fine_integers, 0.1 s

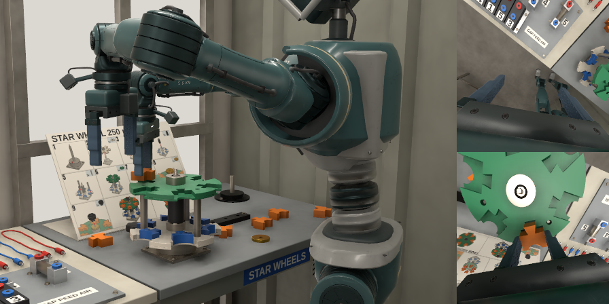R 504 -33 207, 1 0 -100, -13 99 0, 47. L 378 300 311, 0 0 -100, 1 -100 0, 110. Base. Camera -240 1282 527, 36 -91 -18, -93 -37 1
50448,-3259,20686,-2071,31293,-16,4675,37831,30018,31094,-31376,-142,66,11000,0,0,0

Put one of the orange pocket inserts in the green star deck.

50394,-3183,20621,-2081,31259,-1185,3585,37836,30018,31087,-31377,-143,67,11000,-10,32,-4
